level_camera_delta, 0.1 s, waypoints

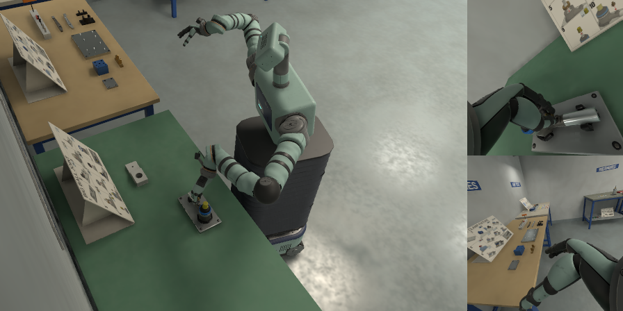R -157 1087 1697, -72 62 -32, -31 13 94, 81, tips 13 -10 103, 18 89 104, 3 90 105. L -41 1339 974, 0 100 0, 47 0 88, 4, tips 12 -29 105, 20 -43 105, 5 -48 105. Base. Camera 2235, 6 74 67, 100 -8 0

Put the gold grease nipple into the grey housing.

R501500500 L500502500500501499496t501489496i498505498m500506497 B500500500
